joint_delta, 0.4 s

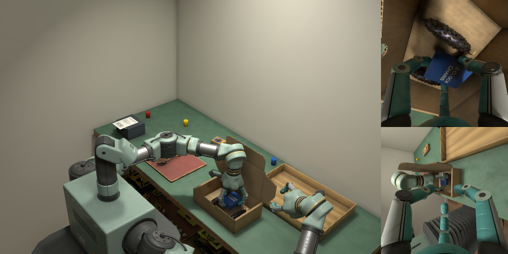R joints 64 57 -30 93 -103 99 -47, 548 -279 1041, 35 74 -58, -47 -39 -79, 44, tips 0 -31 147, 26 15 147, -26 15 147. L joints 88 4 -87 65 -130 112 84, 574 -15 845, 0 0 -100, 50 86 0, 61, tips 0 39 146, 31 -19 146, -35 -20 146. Torso joints 259. Base. Camera -423 -902 2016, 56 65 -52, 77 -64 2

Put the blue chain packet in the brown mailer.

R500500500500500500500501i500500500m500500500 L475500497501491476512485t500483495i482511493m520515491 B500500500
